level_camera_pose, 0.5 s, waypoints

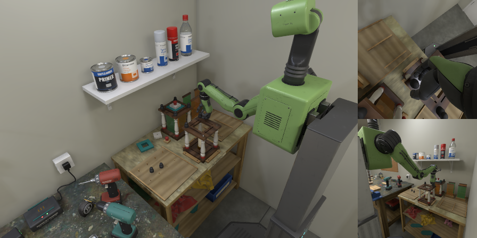R 105 828 1200, -51 82 28, 70 58 -42, 37, tips 15 21 124, 24 73 125, 7 73 125, -10 40 65. Base. Camera 1067, -3 58 81, 100 5 0
R526707550449582528570558458037t500500500i500500500m500500500r500500500 B500500500

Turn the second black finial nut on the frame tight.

R526707551449582474573558537037m500501500
